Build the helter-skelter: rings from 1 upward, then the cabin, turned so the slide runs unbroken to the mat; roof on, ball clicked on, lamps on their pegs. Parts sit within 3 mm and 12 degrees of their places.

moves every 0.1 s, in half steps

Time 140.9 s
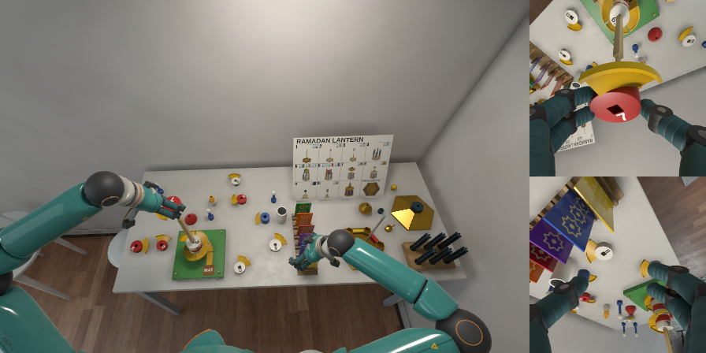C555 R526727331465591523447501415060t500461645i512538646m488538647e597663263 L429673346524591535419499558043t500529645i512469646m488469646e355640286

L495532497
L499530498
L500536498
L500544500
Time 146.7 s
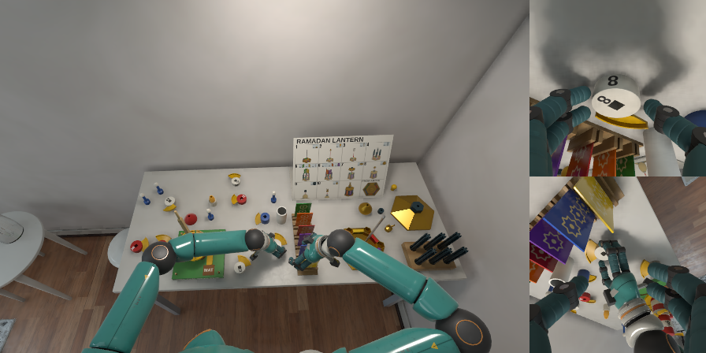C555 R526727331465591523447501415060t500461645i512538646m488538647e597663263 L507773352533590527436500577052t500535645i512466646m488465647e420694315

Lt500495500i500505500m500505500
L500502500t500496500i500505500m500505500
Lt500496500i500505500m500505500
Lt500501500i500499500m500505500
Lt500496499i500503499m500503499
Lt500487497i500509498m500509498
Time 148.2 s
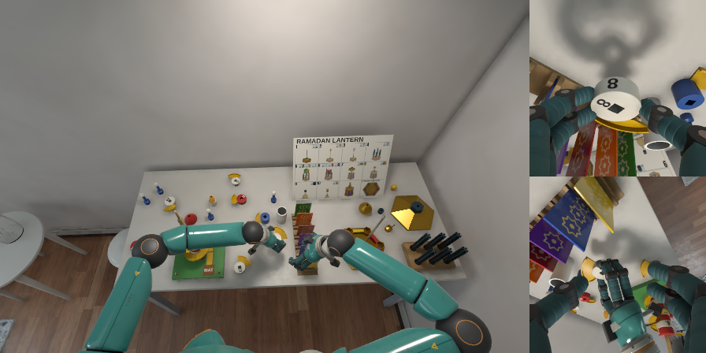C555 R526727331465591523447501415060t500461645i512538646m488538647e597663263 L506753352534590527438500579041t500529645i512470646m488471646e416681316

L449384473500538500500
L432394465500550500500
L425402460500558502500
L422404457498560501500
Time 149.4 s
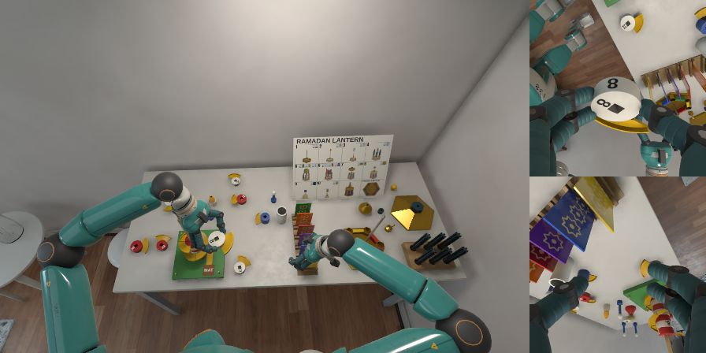C555 R526727331465591523447501415060t500461645i512538646m488538647e597663263 L459690327536591480552498585041t500529645i512470646m488471646e373659308

L429410460498558501500
L442426468498548500500
L458446478500536500500e498476489
L478472489500520502500e500482492
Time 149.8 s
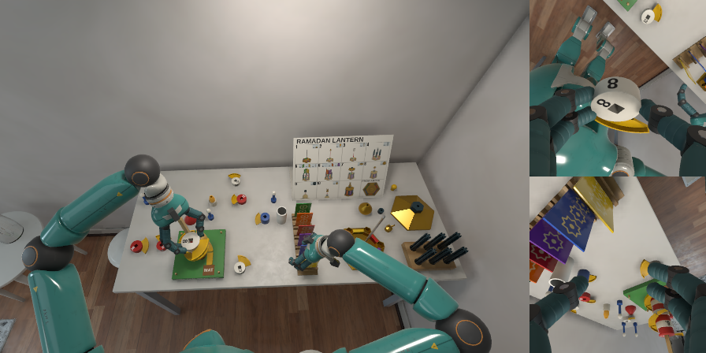C555 R526727331465591523447501415060t500461645i512538646m488538647e597663263 L446674320527591469578499562041t500529645i512470646m488471646e372652305

L493490496e503488497
hold
hold
B501501500
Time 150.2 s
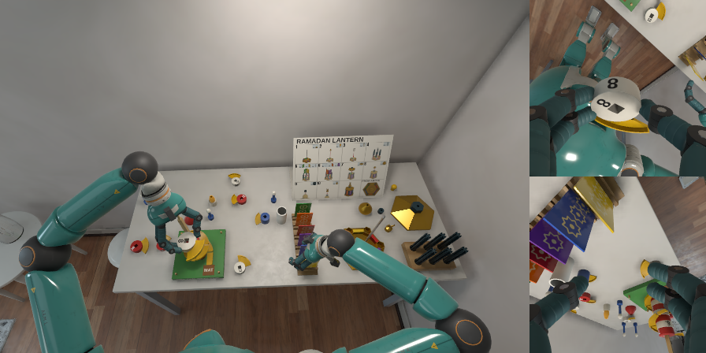C555 R526727331465591523447501415060t500461645i512538646m488538647e597663263 L445672319525591467580500560041t500529645i512470646m488471646e372651304

B508504500
B521510500
B535517500
B546522499
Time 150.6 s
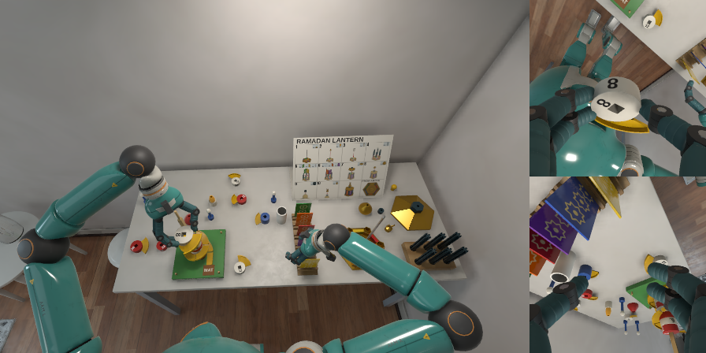C555 R522727338465590524447502415060t500461645i512538646m488538647e592663271 L442672326524592468580500560041t500529645i512470646m488471646e368651312

B549523499
B545522500
B536517500
B522511500
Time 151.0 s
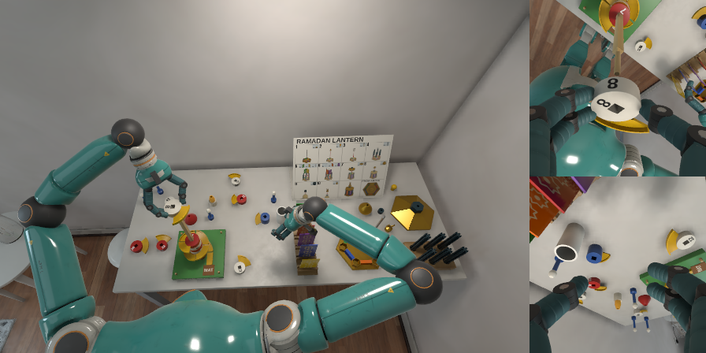C555 R511728358465591523447501415060t500461645i512538646m488538647e582663290 L430673347525591467580500560041t500529645i512470646m488471646e358651331

hold
hold
hold
hold
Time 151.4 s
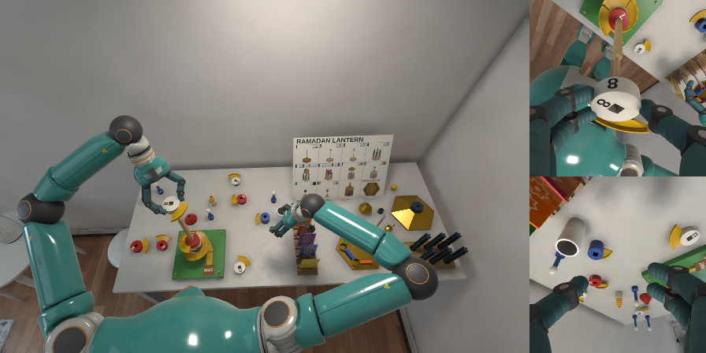C555 R511727359465591524447501415060t500461645i512538646m488538647e581663291 L430672347525591467580500560041t500529645i512470646m488471646e356651333

hold
hold
hold
hold
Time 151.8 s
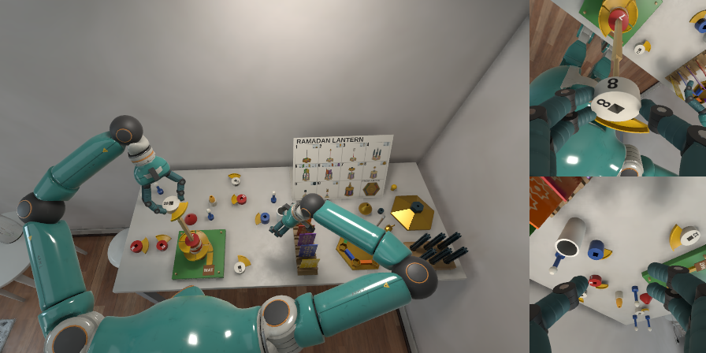C555 R511728359465591523447501415060t500461645i512538646m488538647e581663291 L430673348525591467580500560041t500529645i512470646m488471646e356651333

hold
hold
R487506513500520500500t500496500i500504500m500504500 L498514500501500502500
R473512528500540500500 L499526498503500503500
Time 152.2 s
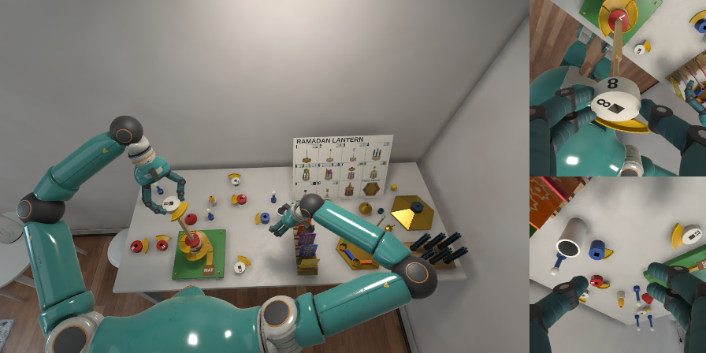C555 R510728360466591525442501418061t500460645i512538646m488538647e581663293 L430674348524592468580500560041t500529645i512470646m488471646e356651333

R460516540500556500500t500497500 L499534498
R453518549500566500500 L498534500
R449522551500574500500 L500540500
R446522553502578500500 L500546500
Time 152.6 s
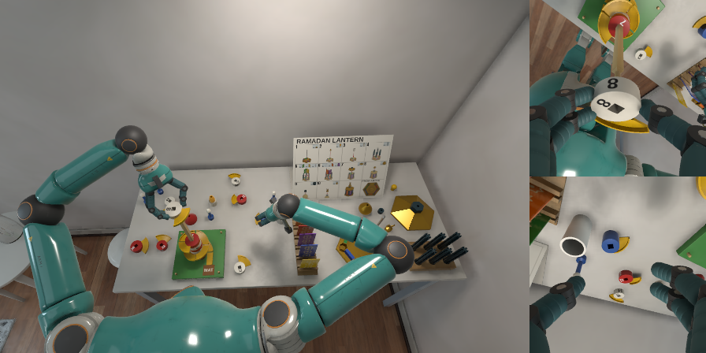C555 R500732370481591537412501453067t500457645i512542646m488542647e575672310 L429681347523592469580500560041t500529645i512470646m488471646e354655333

R446522553501578502500 L500552500
R446520555501578502500e416538603 L498554501
R448522555500578500500e403532598 L498556500
R446522555500576500500 L500558500
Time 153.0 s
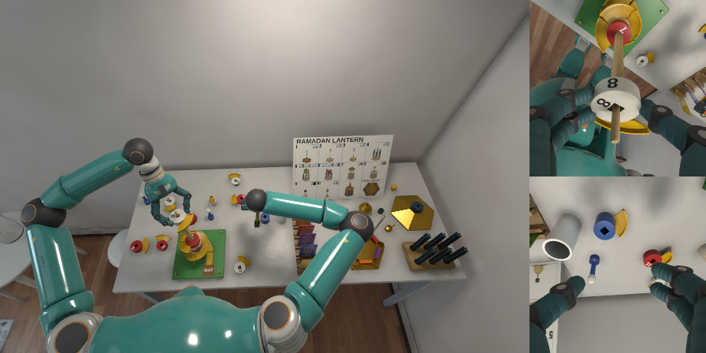C555 R490737382504591542400500509067t500457645i512542646m488542647e558681333 L429693347524592469580500559041t500529645i512470646m488471646e351661334

R446522555500576500500 L500570502
R447522557502576500500 L500582502
R447524557502576500500 L500596502e487540501
R448524555500576500500 L500600502
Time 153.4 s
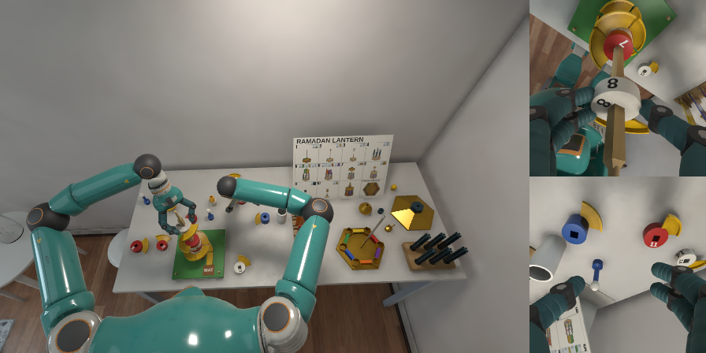C555 R479742394526591534421500561067t500457645i512542646m488542647e533687347 L429710347524592468581500559041t500529645i512470646m488471646e348669334

R450520554500572500500 L500594502
R453522550500566500500 L500586502
R462530546502558500500 L500568502
R472546539502548500500 L500550502
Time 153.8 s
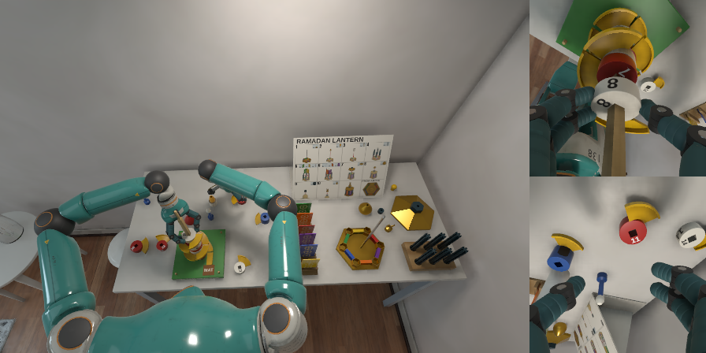C555 R469747404539591516460501592067t500457645i512542646m488542647e507692351 L429728347524592468581500559041t500529645i512470646m488471646e347678335

R480556534502542500500 L500536502
R490560526502530500500 L500522502
R500562516502514500500
R506546508 L500502502
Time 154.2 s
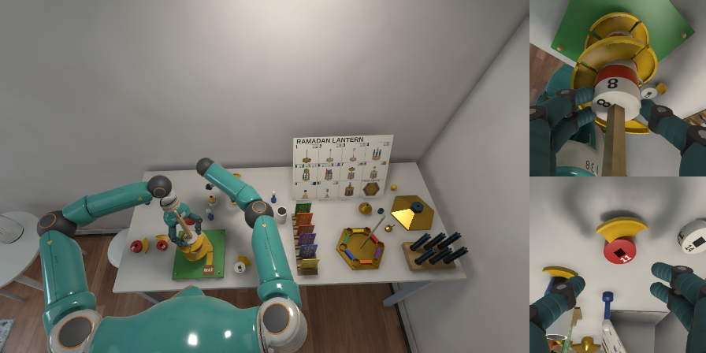C555 R467759409542590507482501598067t500457645i512542646m488542647e491697349 L429733346524592468581499559041t500529645i512470646m488471646e347681335

R503520503
hold
hold
Lt500481494i500515496m500516496
L500502502t500491498i500507499m500507499
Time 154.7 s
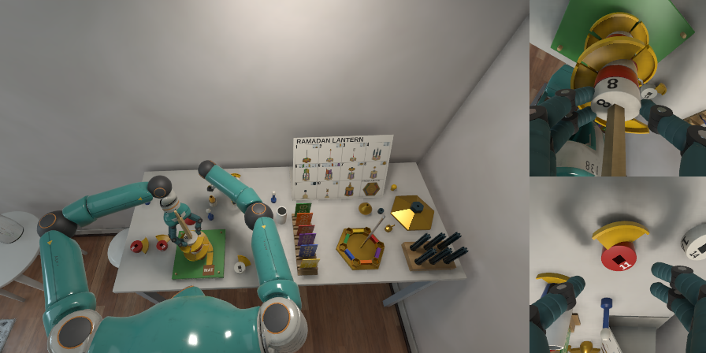C555 R467762410542590508481500598067t500457645i512542646m488542647e491699349 L430733346524592468581499559041t500529645i512470646m488471646e347681335

Lt500501500i500499500m500499500
Lt500502500i500498500m500498500
L498500501t500503500i500497500m500497500
L498492501t500503500i500497500m500497500
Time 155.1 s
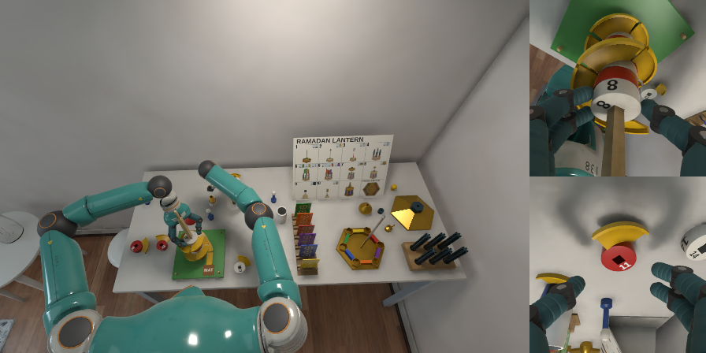C555 R467762410542590508481500598067t500457645i512542646m488542647e491699349 L429733347524592468581499559046t500531645i512468646m488468647e347681335

L491466510t500510500i500491500m500491500
L482440524t500510500m500491500
L461434552
L435448573500498500500
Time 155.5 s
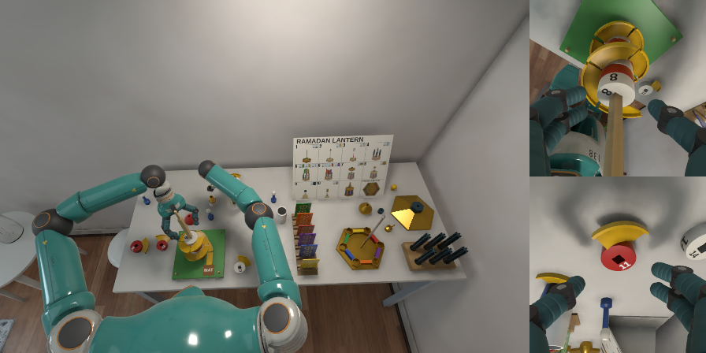C555 R468762410542590508481500598067t500457645i512542646m488542647e491698349 L425723353524592469580499559064t500541645i512460646m488460647e346676334

L407486564500488500500
L386522539500478500500e435502454
L376548510500470500500e415508433
L377558489500466500500e411510417
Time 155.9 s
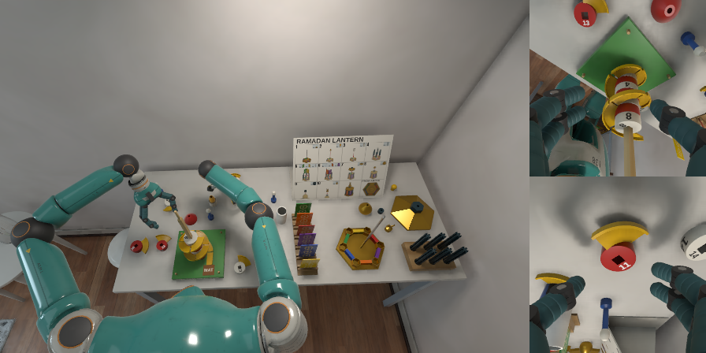C555 R467762410542591508481500598067t500457645i512542646m488542647e491699349 L402726362528592472571499570066t500542645i512459646m488459646e334676325

L377564481498464500500e420508413
L379562481498464500500
L379564481499464498500
L383566482500464498500
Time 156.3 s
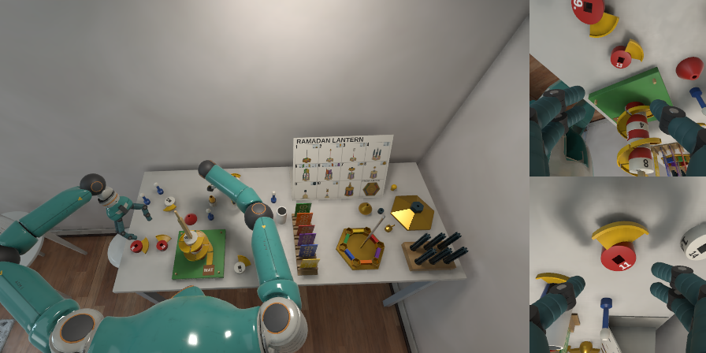C555 R467762410542591508481500598067t500457645i512542646m488542647e491698349 L376739359536591480550500587066t500542645i512459646m488459646e318678306

L399580484500468500500
L423594486500474500500
L457590490500484500500
L487570495
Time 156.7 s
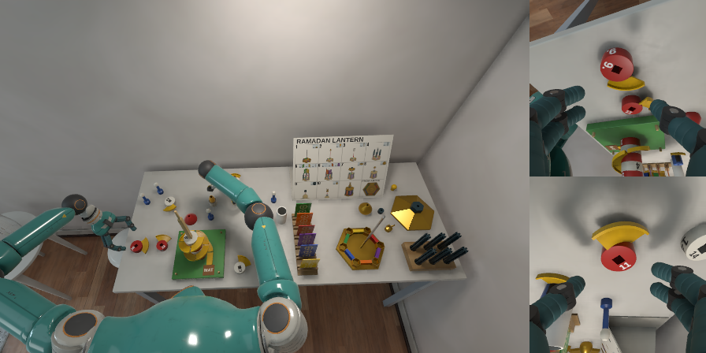C555 R467762410542590508481500598067t500457645i512542646m488542647e491698349 L360757356540591487532499595066t500542645i512459646m488459646e313681296

L501540496
L502512499
hold
hold
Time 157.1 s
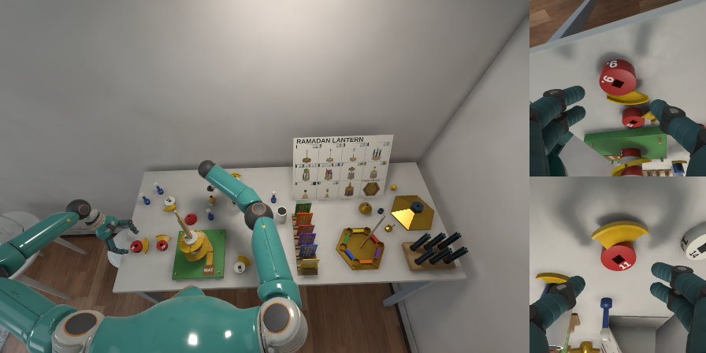C555 R467762410542590508481500598067t500457645i512542646m488542647e491698349 L360762355540591487532499595066t500542645i512459646m488459646e313683297

L506520499500502500500t500495500i500504500m500504500
L513538499500504500500i500505500m500505500
L511544498t500495500m500505500
L506536499t500495500i500505500m500505500
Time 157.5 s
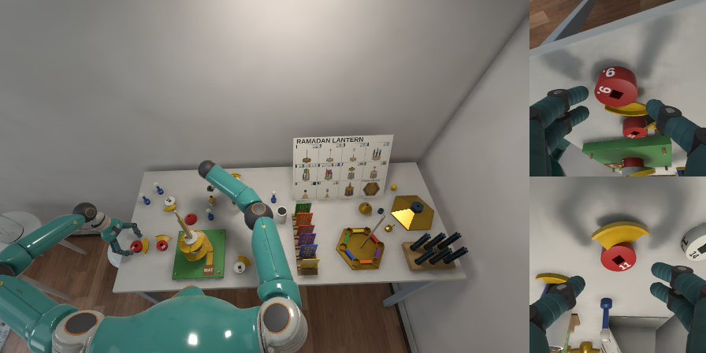C555 R467762410542590508481500598067t500457645i512542646m488542647e491698349 L362770355540591486534499594057t500537645i512463646m488463647e314686298

L502530499t500495500i500505500m500505500
L500524498i500505500m500505500
L500514500t500496500i500505500m500505500
Lt500496500i500504500m500505500
